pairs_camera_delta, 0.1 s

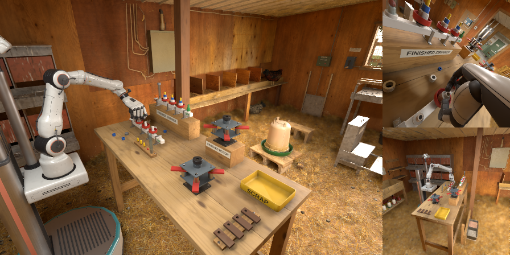R -392 -53 1513, 5 91 40, 93 11 -36, 12, tips 22 41 155, 26 85 155, 9 64 89, -15 61 79, -31 59 72. Base. Camera 1522, 0 -91 -41

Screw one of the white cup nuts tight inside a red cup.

position x=+0 y=+2 z=-1 rotation rx=-0.4 ry=+6.2 rz=+3.2 grip=-12 thumb thumb_x=+7 thumb_y=+33 thumb_z=-17 index index_x=+4 index_y=-23 index_z=-13 middle middle_x=+0 middle_y=-1 middle_z=+0 ring ring_x=+0 ring_y=+0 ring_z=+0 little little_x=+1 little_y=+0 little_z=+0 | base forward=+0 left=+0 turn_left=+0.0
